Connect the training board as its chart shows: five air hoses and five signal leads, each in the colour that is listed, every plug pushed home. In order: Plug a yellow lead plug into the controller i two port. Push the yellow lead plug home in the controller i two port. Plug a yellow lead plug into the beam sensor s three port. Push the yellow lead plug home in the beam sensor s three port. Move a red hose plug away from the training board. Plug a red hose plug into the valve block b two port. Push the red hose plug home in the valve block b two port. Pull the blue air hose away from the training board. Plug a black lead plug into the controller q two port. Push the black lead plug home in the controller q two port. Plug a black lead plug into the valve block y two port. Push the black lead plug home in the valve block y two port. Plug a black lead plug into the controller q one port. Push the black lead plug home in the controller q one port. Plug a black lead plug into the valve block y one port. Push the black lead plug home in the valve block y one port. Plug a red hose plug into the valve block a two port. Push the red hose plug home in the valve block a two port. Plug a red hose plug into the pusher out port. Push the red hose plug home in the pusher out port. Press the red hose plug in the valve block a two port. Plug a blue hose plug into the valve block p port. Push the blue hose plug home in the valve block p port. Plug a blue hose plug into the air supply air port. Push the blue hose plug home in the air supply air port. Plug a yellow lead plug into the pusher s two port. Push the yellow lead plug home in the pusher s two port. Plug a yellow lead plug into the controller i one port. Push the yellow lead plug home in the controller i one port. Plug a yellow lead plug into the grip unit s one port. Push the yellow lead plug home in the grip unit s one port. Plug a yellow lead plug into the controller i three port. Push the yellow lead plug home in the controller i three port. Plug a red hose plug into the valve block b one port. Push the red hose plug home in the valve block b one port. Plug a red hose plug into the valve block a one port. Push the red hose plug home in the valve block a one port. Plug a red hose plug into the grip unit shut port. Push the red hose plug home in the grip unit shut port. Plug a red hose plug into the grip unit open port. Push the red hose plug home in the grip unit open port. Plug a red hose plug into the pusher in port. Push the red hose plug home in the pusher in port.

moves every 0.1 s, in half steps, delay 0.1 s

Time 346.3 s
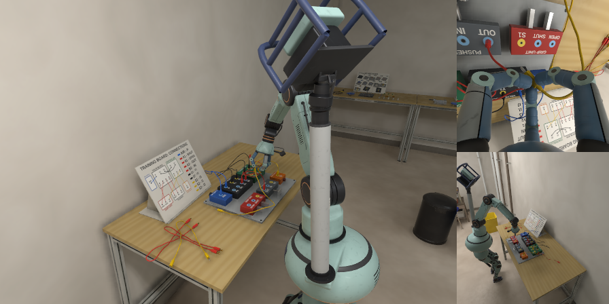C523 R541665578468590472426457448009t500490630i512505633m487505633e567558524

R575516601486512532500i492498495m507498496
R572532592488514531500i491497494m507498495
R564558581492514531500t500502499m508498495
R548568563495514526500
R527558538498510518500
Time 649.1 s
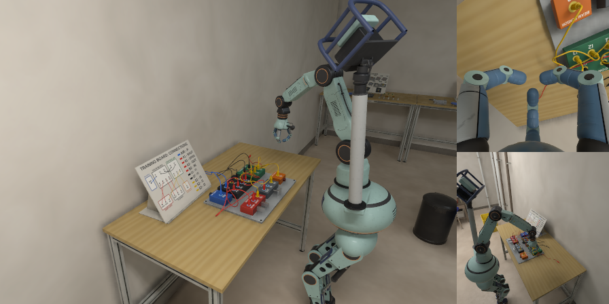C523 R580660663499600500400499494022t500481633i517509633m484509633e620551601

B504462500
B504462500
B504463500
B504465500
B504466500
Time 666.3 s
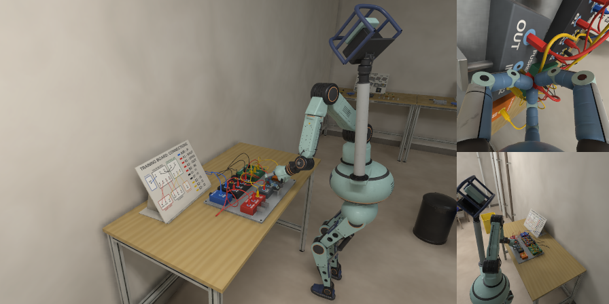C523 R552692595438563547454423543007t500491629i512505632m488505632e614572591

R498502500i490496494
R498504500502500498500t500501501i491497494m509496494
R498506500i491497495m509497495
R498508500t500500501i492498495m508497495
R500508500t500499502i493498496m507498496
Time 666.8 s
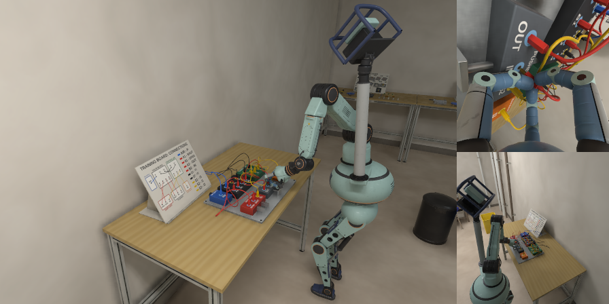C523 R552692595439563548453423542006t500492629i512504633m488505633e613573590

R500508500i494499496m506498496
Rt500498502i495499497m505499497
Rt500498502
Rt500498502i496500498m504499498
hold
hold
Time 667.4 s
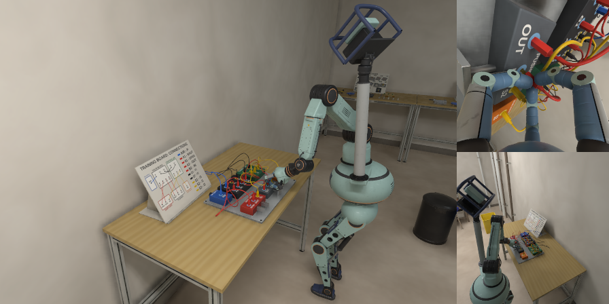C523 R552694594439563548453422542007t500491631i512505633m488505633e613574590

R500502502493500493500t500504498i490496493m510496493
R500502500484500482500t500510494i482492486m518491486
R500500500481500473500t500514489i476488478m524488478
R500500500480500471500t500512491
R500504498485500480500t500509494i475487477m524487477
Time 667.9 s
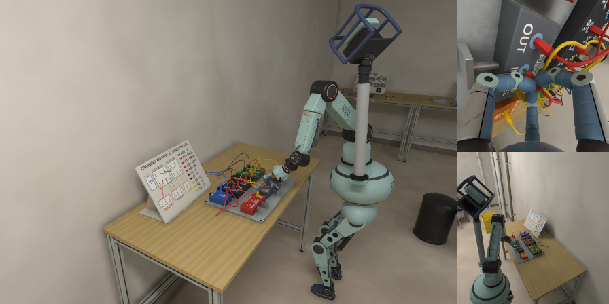C523 R552694595450578539442437551000t500500623i511504633m489504633e614569597

R500510498t500505499m524488477
R503514496496500497500t500503502m525488477
R503516496i475488476
Rt500502502i474488475m526487476
Rt500502502i474487475
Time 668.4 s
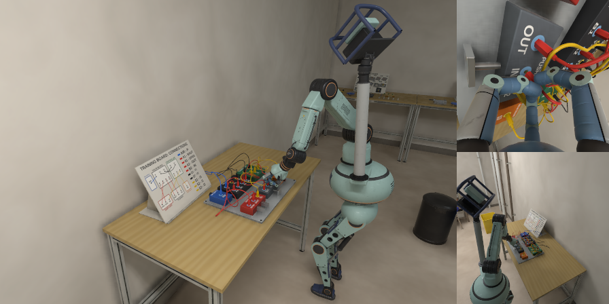C523 R552695594453580536440440553003t500505621i511504634m488505634e614568598

Rm527487475
hold
Rm527486475
Rt500498503i477488479m523488479
R502508498t500488508i489496490m511495490
Rt500480510i502503497m499503497
R502506498t500482510i506505498m495505498
R500502500499500496500t500481508i506506499m495505499
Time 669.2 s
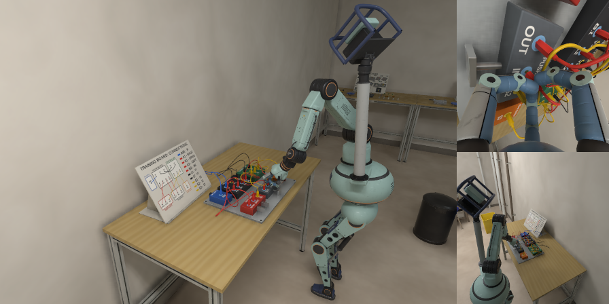C523 R553695594453581536440441553007t500492629i512506633m488506633e614568598

R500498502495500491500t500491503i506505500m495504500
R497498504486500482500t500496501i505503501m495504501
R497498506479500473500i505502501
R495498505476500469500t500501499
R493498505474500466500i504500502m496503502
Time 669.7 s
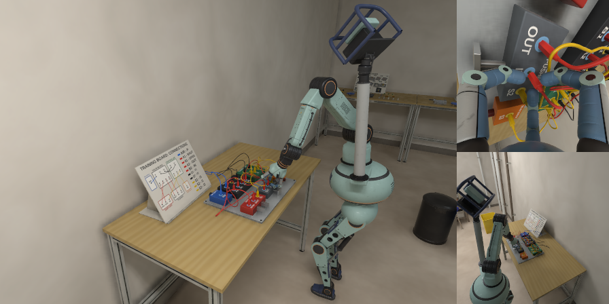C523 R553695594467590527432457559023t500480633i516511631m484509631e614566605

R493498505472500466500
R493500505472500466500i503499502
R494500503474500468500i502499502
R494502503479498475500i502499502
R496502501486498484500m497505503
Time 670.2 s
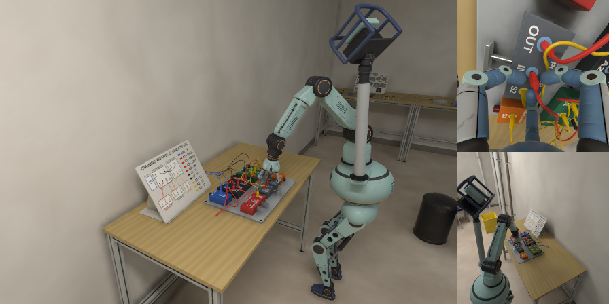C523 R553695594495600505425492566023t500481632i518510632m483507631e610568613

Rm498506503
R500504502496498497500i501500502m498507503
Rm499507502
hold
Rm500507502
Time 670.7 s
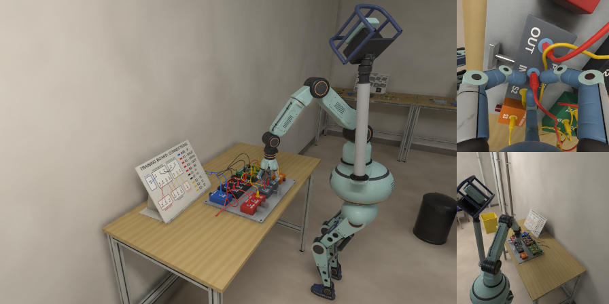C523 R553695594499600501424499565023t500481632i517509634m482508633e609569614

R497504504i501500500
R497508506m500507502
Ri500500499
R497508504m501508501
Ri500501500
hold
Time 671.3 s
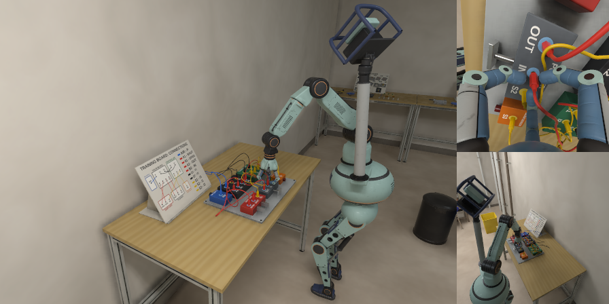C523 R553695595499600501424499565022t500481632i517509632m483509633e609569614

hold
Rt500505500i496498500m505500500
Rm505498500
Ri496498500
Rt500504500i495498500m505499500
Rt500504500i496498500m505500500
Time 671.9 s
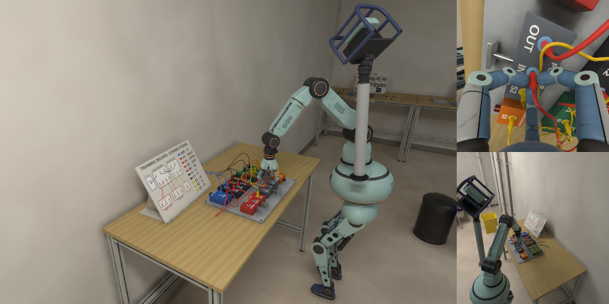C523 R552695595499600501424499565012t500486632i512507633m487505632e609569614

Rt500504500i496498500
Rt500503498i495497496m506499497
Rt500508494i488493490m513495491
Rt500511492i484490486m517493487
R500508500t500510493i485491488m516494489
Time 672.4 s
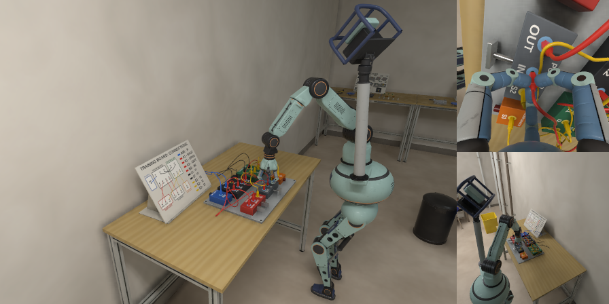C523 R552695595499600501424499565006t500489632i510506632m489503632e609569614

R500512500i486492490m515494490
R500520500t500509494m514495491
R500526502i487492490
R500530502
R500532500
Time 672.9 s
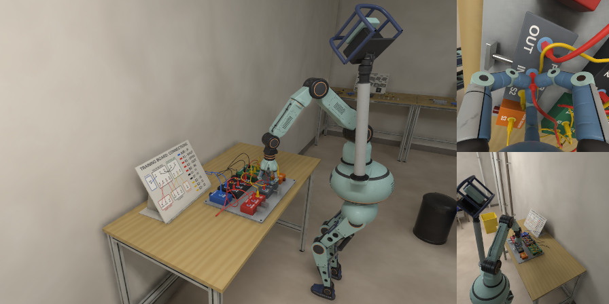C523 R552696595499600501424499565006t500489631i510506632m489503631e608570614

R500530500498500498500t500510493i485492489m515494490
R500518500
R500512502t500511493m516494489
R500506502i484491488
R500504500
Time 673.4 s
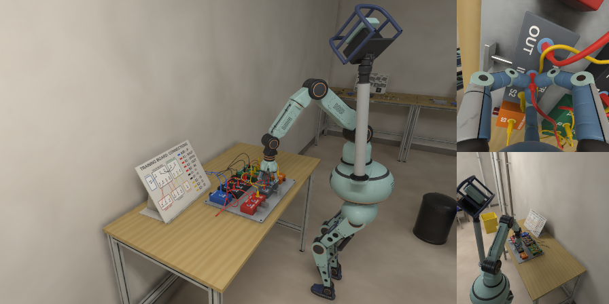C523 R552697595500600501424499565006t500488632i510505632m489503631e608570613

R500502500m516494490
Rt500510493i486492489m515495490
hold
Rt500509494i487493490m513496491
Ri488494491m512496492
R500504502t500507495i490494492m511497493
Rt500500498i497499496m503501497
R498504502t500491500i507505499m494507500
R498502502t500487501i511507500m489509501
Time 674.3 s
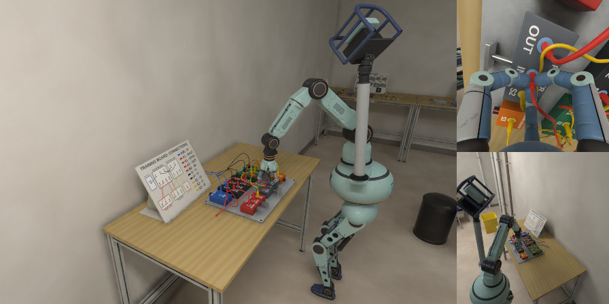C523 R552697595500600501424499565009t500486632i511506631m489503631e608570614

R500498502t500489501i512507501m489510502
R500494502i511506502m489511503
R499486504t500499500m490511503
R499474504i501500501
R501458504m493508503
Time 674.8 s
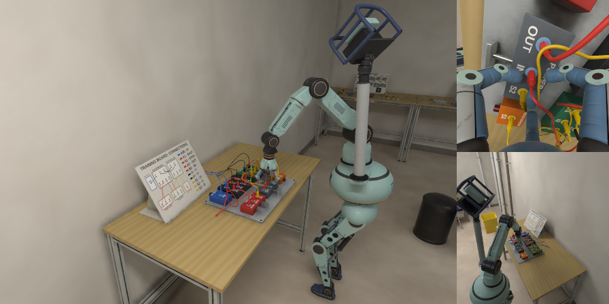C523 R552694595500600500424499565034t500475633i523514632m480511631e609569614

R501442504i498499500
R500428502i498499500m499501501
R500412500m503496500
R500420500m504495499
R500458500m504496499
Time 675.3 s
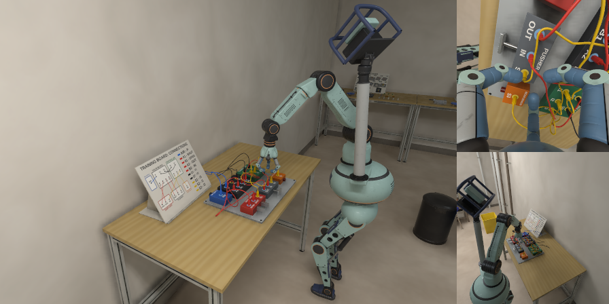C523 R552674596499600500424499565035t500476633i521512633m477514634e619559617

hold
hold
R500500500
R502486500t500492501i510506504m491505504
R500460500t500487508i516509512m484509512
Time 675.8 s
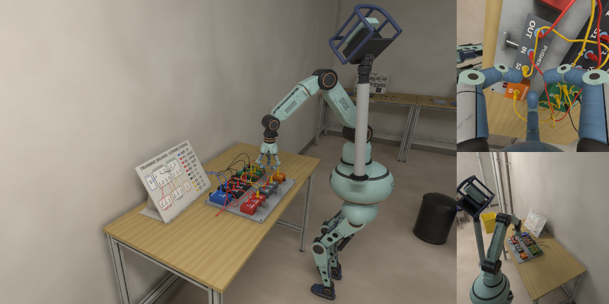C523 R552671596500600500424500565036t500474633i523513634m477513634e620559617

R502430500t500475513i522513513m478513513
R509408505t500480511i517510509m483510509
R526400516
R546408530
R567428543
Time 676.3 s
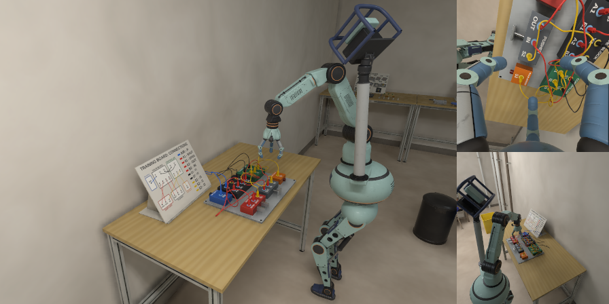C523 R557648599499600500424499565087t500449647i545526647m455526647e634550621

R582458553t500498500
R591478559
R597492561t500499500
R588498554
R563502539
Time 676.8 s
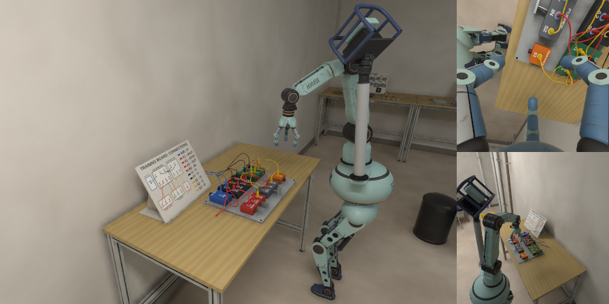C523 R581642614499600500424499565089t500448647i545526647m455526647e658541629

R550502533
R559502540
R557500538
R534500521
hold
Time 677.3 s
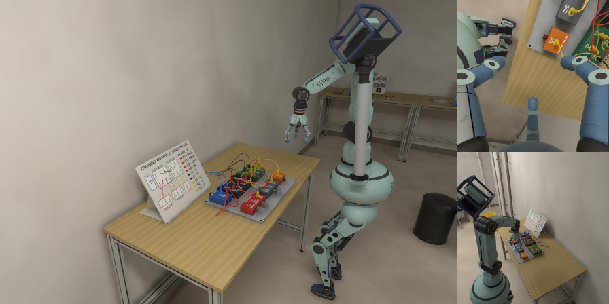C523 R594642623499600500424500565089t500448647i545526647m455526647e671540630

hold
hold
hold
hold
hold
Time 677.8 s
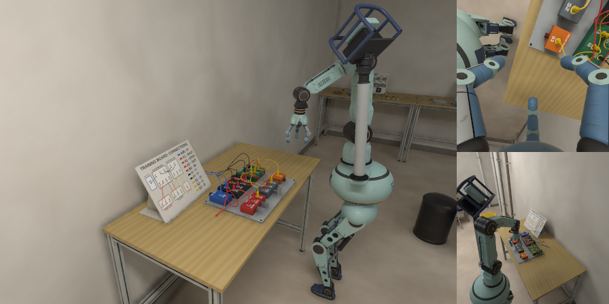C523 R594642623500600500424500565089t500448647i545526647m455526647e671540630

hold
hold
hold
hold
hold
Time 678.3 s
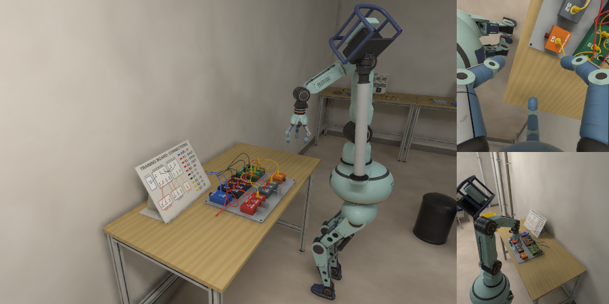C523 R594642623500600500424500565089t500448647i545526647m455526647e671540630

hold
hold
hold
hold
hold
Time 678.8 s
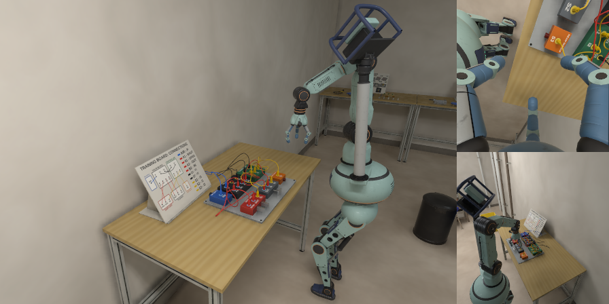C523 R594642623500600500424500565089t500448647i545526647m455526647e671540630

done
